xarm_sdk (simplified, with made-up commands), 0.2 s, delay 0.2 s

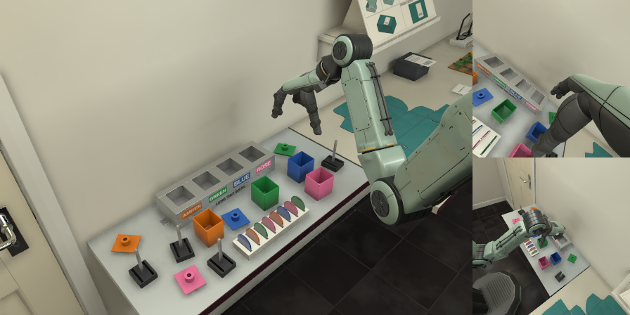R 568 -178 254, 0 0 -100, 100 0 0, 115, tips 19 -13 147, 30 125 149, 8 126 150, -14 49 82. Base. Camera 34 570 843, 57 -54 -62, -71 -70 -4
arm.set_servo_cartesian([568.1, -177.8, 254.3, -180.0, 0.0, 90.0])
arm.set_gripper_position(850)
arm.move_thumb(19.5, -13.1, 147.5)
arm.move_index(30.4, 124.9, 149.2)
arm.move_middle(8.3, 125.7, 149.9)
arm.move_ring(-13.6, 48.5, 81.6)
base.move(0.0, 0.0, 0.0)

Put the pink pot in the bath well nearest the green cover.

arm.set_servo_cartesian([561.8, -181.4, 245.3, -180.0, 0.0, 81.3])
arm.set_gripper_position(749)
arm.move_thumb(19.5, -3.8, 148.6)
arm.move_index(30.4, 113.2, 149.6)
arm.move_middle(8.3, 116.3, 149.8)
arm.move_ring(-13.7, 48.2, 79.9)
